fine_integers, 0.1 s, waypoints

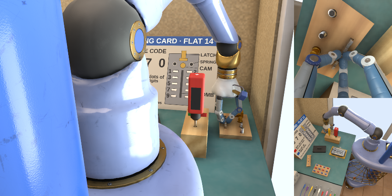R 599 -182 789, 0 0 -100, -1 100 0, 2, tips 0 -12 147, 6 4 146, -6 4 146. Base. Camera -268 -141 1197, 90 23 -36, 23 -97 -4
59927,-18245,78868,133,-31414,20,166,0,-1243,14655,565,423,14580,-564,415,14584,0,0,0

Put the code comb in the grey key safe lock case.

59944,-18227,78894,3,-31414,3,0,0,115,13926,-898,-541,13501,903,-552,13502,-32,30,-3
